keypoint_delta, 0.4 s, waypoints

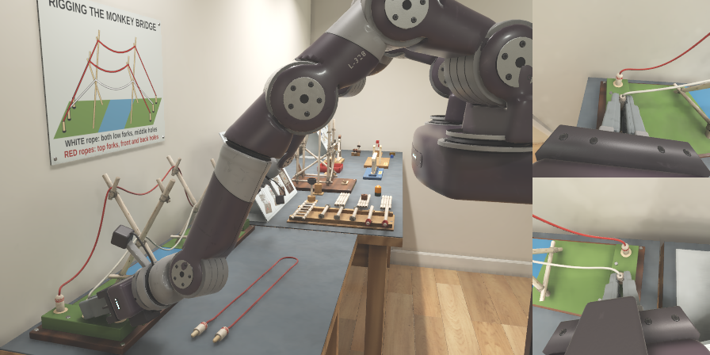R -113 340 1271, -68 74 -1, -2 0 100, 11. L -275 343 699, -82 42 39, 43 0 90, 11. Base. Camera 395, 0 19 98, 100 0 0

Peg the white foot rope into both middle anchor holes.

R496499499505504475504504526 L499499502511506515495507481 B500500500
